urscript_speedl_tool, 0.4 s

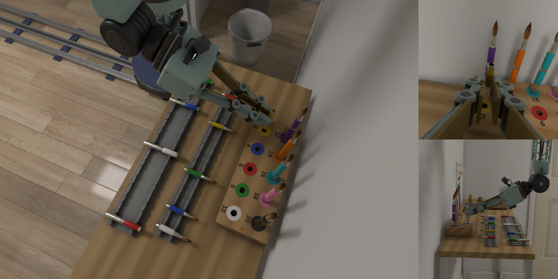R 119 510 283, 83 43 -35, -39 0 -92, 9. Camera 1427, -1 92 39, 100 1 0

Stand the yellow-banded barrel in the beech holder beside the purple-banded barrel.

speedl(in_tool([-0.035, 0.000, 0.018, 0.00, 0.02, -0.01]), a=5)
rq_move(255)
